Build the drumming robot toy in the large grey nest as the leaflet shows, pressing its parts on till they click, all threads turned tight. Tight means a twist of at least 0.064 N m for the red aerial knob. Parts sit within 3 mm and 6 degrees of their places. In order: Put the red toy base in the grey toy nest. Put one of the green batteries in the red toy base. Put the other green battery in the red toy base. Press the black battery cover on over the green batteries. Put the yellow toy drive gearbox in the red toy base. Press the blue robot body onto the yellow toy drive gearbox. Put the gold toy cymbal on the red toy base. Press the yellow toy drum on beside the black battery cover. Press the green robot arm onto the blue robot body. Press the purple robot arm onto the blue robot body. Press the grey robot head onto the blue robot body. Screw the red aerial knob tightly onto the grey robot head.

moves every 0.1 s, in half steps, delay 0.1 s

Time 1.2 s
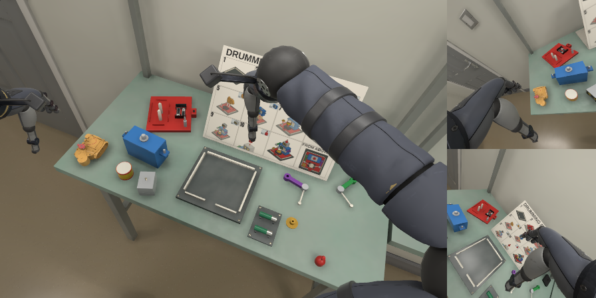C553 R520617360500600500498500600096t515488623i521606624m504606625r487607622l472604602e562569266 L404637362500600500502500400096t515512623i521394624m504394625r487393622l472396602e334616308

hold
B504500494
B514500481
R502502502 B526499462
R505506507 L504504509 B536498447
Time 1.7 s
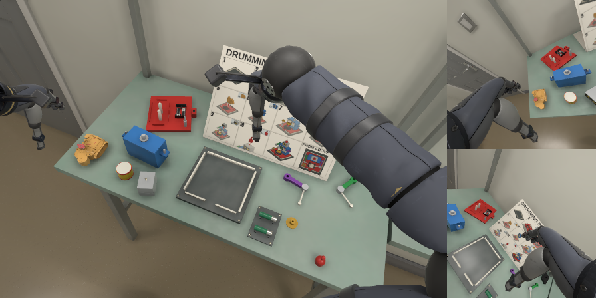C553 R524616360500600500502500600096t515488623i521606624m504606625r487607622l472604602e563569266 L408636365500600500498500400096t515512623i521394624m504394625r487393622l472396602e335616313

R507506507 B542498439
R506502501 L505502503 B543498439
B539498444
B530499456
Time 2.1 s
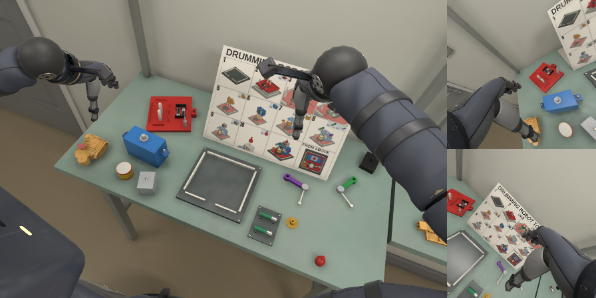C553 R549617362500600500520500598096t515488623i521606624m504606625r487607622l472604602e569569262 L435637389500600499480499402096t515512623i521394624m504394625r487393622l472396602e352616346

B517499475
R496496497 L495496495
R493496496
hold
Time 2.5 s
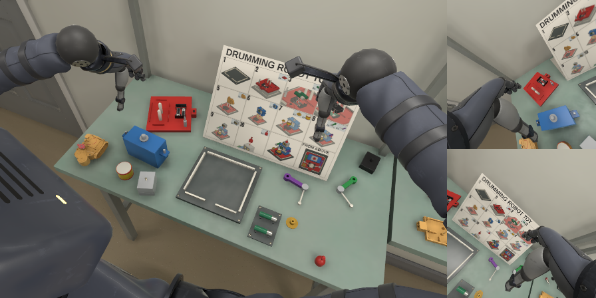C553 R557617362500600500526500597096t515488623i521606624m504606625r487607622l472604602e571569259 L446637395500600499474499403096t515512623i521394624m504394625r487393622l472396602e364616363

hold
hold
hold
hold
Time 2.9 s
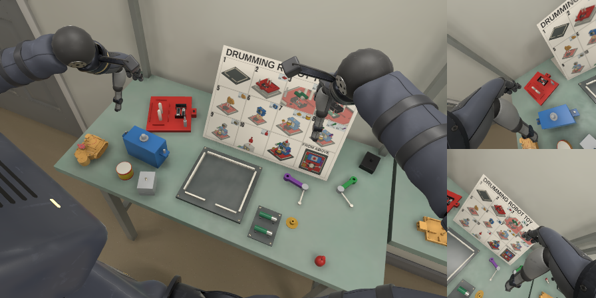C553 R557617362500600500526500597096t515488623i521606624m504606625r487607622l472604602e571569260 L445637395500600500474500403096t515512623i521394624m504394625r487393622l472396602e363616362

hold
hold
Li501500500r500507501l500501501
Li502500500m501500500r500533498l502518507
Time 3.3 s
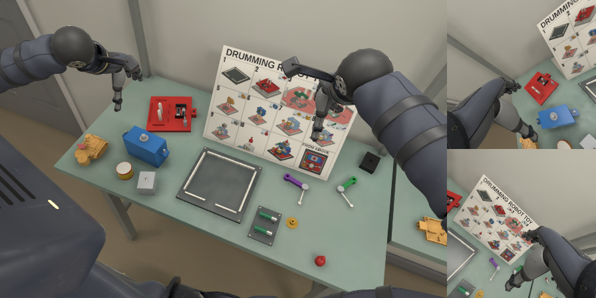C553 R556617361500600500526500597096t515488623i521606624m504606625r487607622l472604602e571569260 L445637394500600500474500403096t515512623i521394624m504394625r487393622l472396602e363616362

Lm502500500r502562474l505549500
Li502500500r502556453l507563475
Lr503533451l505546452
Lr502508471l504518460
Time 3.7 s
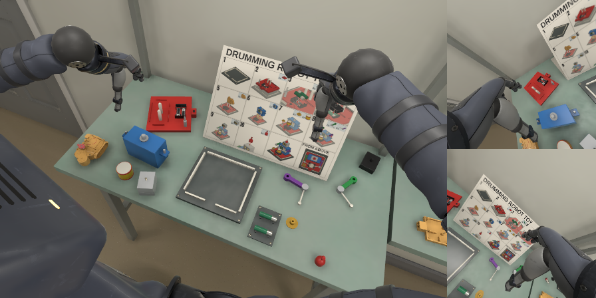C553 R556617361500600500526500597096t515488623i521606624m504606625r487607622l472604602e571569260 L445637394500600500474500403096t515512623i523395624m506394625r490457588l477454594e363616362

Ll500501479
Ll501500496
Lr500499495l500499496
R505500497
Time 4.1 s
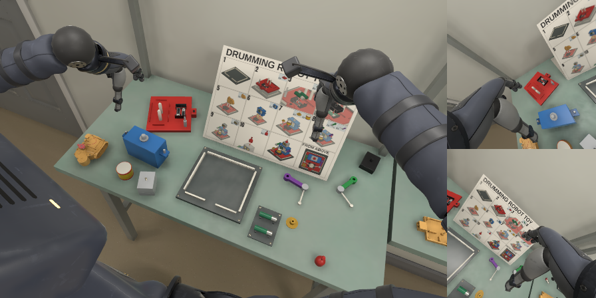C553 R556617361500600500526500597096t515488623i521606624m504606625r487607622l472604602e571569260 L445637394500600500474500403096t515512623i524395624m506394625r490460570l479462562e363616362

R512502492498500500500 Lr500499497l500500499
R522502484498500498500e503504486 Lr500500499l500500499
R529504477496500497500e502504478
R537506471496498497500e506508473
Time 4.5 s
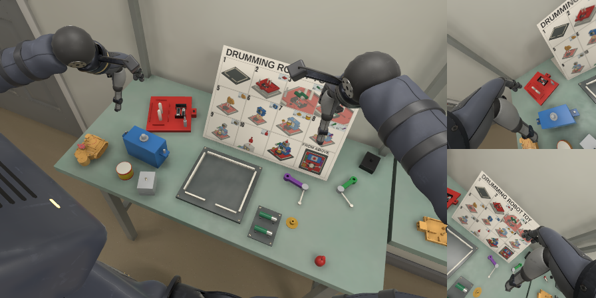C553 R560617359501600499526501597096t515488623i521606624m504606625r487607622l472604602e572570258 L445637394500600500474500403096t515512623i524395624m506394625r490459566l479461560e363616362

R544508464495498497500e509514467
R550512457493496496500e512518464
R551518451492494498500e512522460
R552524447492494498500e513528458 Ll500500501
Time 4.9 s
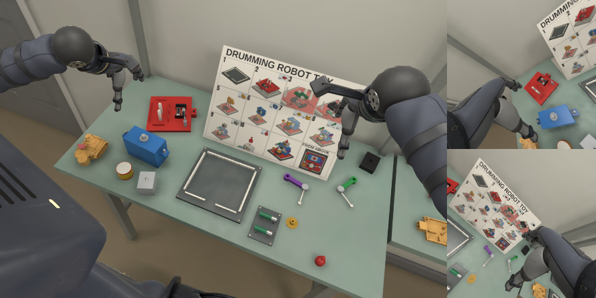C553 R569620351503600494524505597096t515488623i521606624m504606625r487607622l472604602e573573251 L445636394500600500474500403096t515512623i524395624m506394625r490460566l479461559e363616362

R550530443490490500500e513532458
R547536440489488502500e513538458
R541542441489484504500e515544458
R532552441489480506500e516550462
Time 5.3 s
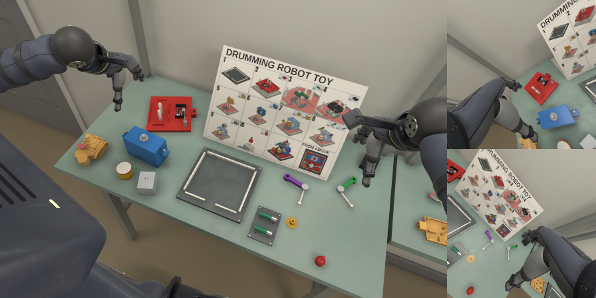C553 R580627338502599488516511598096t515488623i521606624m504606625r487607622l472604602e576580242 L445637394500600500474500403096t515512623i524395624m506394625r490460566l478461560e363616362

R523558446489474506500e515552466
R512566449490468508500e516560473
R501570457492464511500e517564479
R488572467494458511500e517568487
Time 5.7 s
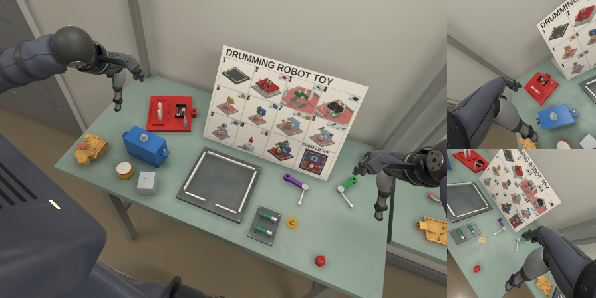C553 R584640327500598482495518598096t515488623i521606624m504606625r487607622l472604602e580592234 L445637394500600500474500403096t515512623i524395624m506394625r490460566l478461560e363616362

R475572474495452513500e517570495
R462572484497446514500e518572510
R452568494502442513500e517566518
R444564503504438511500e518566530
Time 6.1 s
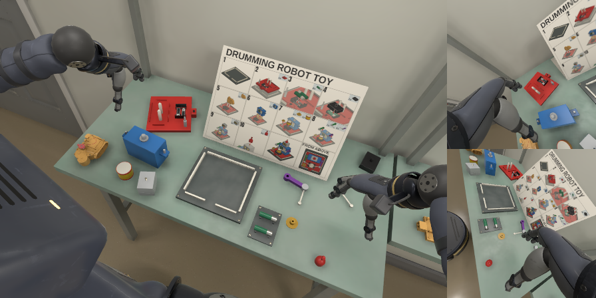C553 R576657322498598479453517586096t515488623i521606624m504606625r487607622l472604602e584610234 L445636394500600500474500403096t515512623i524395624m506394625r490460566l478461560e363616362

R435556509506434511500e516560540
R430550514510430512500e514554550
R427542518512426511500
R427534518513426509500e510544563
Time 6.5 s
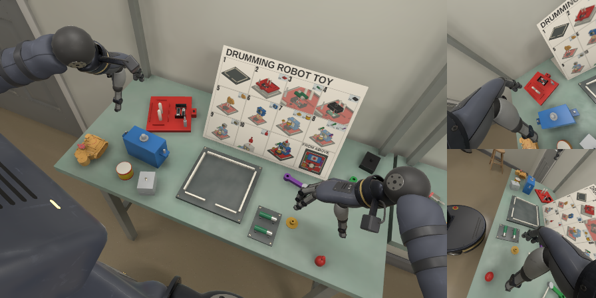C553 R564667324499599484419508558096t515488623i521606624m504606625r487607622l472604602e587619241 L445637394500600500474500403096t515512623i524395624m506394625r490460566l478461560e363616362

R427526518513426507500
R431518517513424507500e504518570
R436516511513426507500e504486572
R443506511513428505500e502464568
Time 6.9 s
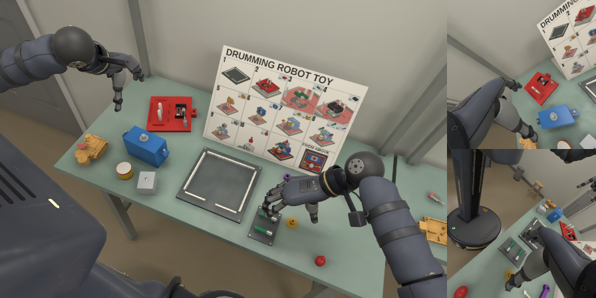C553 R549672328500600493400501506096t515488623i521606624m504606625r487607622l472604602e588627255 L445637394500600500474500403096t515512623i524395624m506394625r490460566l478461560e363616362

R448504506512428502500e498466569
R456500503510432502500e495470566
R467500499508438502500
R476498499506442501500
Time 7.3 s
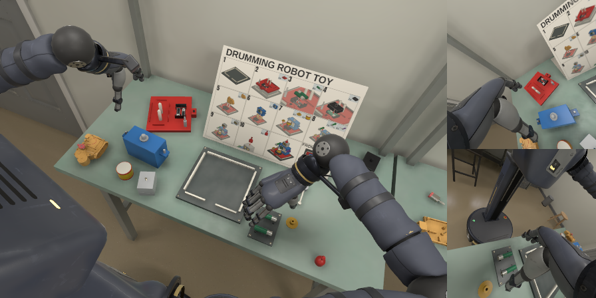C553 R538673330499600502413500452096t515488623i521606624m504606625r487607622l472604602e587620272 L445636394500600500474500403096t515512623i524395624m506394625r490460566l478461560e363616362

R482496496504446501500
R489492496502450498500e485430544 Le500500502
R495490495500456498500e484412540
R501486494498458498500e483424533
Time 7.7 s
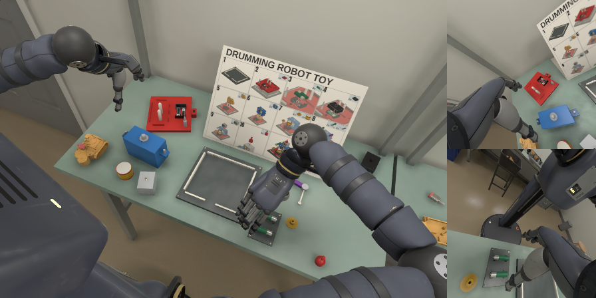C553 R535672330498600504433502426096t515488623i521606624m504606625r487607622l472604602e585617280 L445636394500600500474500403096t515512623i524395624m506394625r490460566l478461560e363616362

R504490493496464497500e484454527
R506492493496470497500e485462522
R507492493498476500500e487466516
R507490493498480500500e490470508
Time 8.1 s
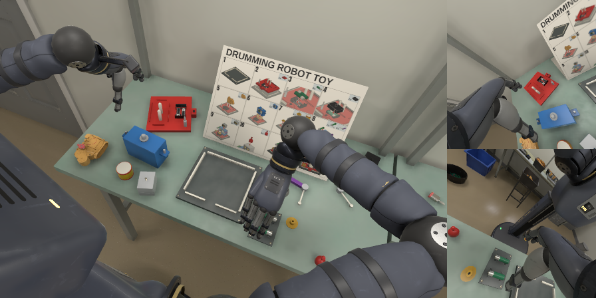C553 R536670328499600502454501411096t515488623i521606624m504606625r487607622l472604602e582604286 L445637394500600500474500403096t515512623i524395624m506394625r490460566l478461560e363617362

R505490495498484498500e490476510
R505492497498488498500e493482507
R504496499498492500500e495488505
R502498498498496500500
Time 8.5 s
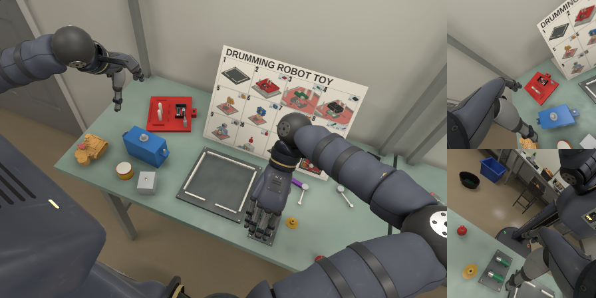C553 R537668327500600500465500406096t515488623i521606624m504606625r487607622l472604602e580598287 L445637394500600500474500403096t515512623i524395624m506394625r490460566l478461560e363616362

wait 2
R500500500
hold
Ri501500500r500487501l500497502
Ri502500500m501500500r500460494l502476507
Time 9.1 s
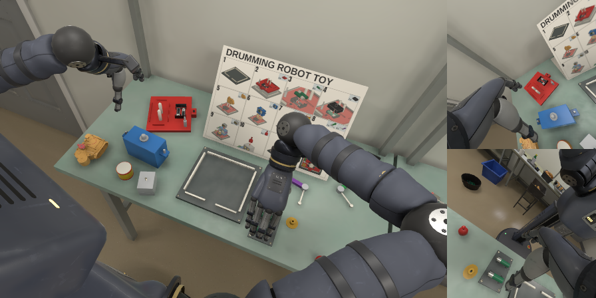C553 R537668327500600500465500406096t515488623i521606624m504606625r487607622l472604602e580598288 L445637394500600500474500403096t515512623i524395624m506394625r490460566l478461560e363616362

Rm502500500r502439468l506444494
Ri502500500m502500500r503448451l507438465
Rr502473452l505460454
Rr501494472l502489463
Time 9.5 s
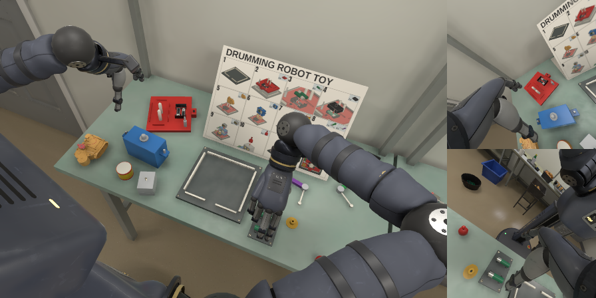C553 R537668327500600500465500406096t515488623i523605624m506606625r489546594l477550598e580598288 L445637394500600500474500403096t515512623i524395624m506394625r490460566l478461560e363616362

Rl500500487
Rt500501501i500497501m500498500l500501494 L500500500t500498501i500503501m500502500
R500520500t500510501i500487501m500490500 L508512512500496500500t500490501i500508501m500510500
R500546500500498500500t500511501i500485501m500488500 L520532531500492500500t500489501m500512500
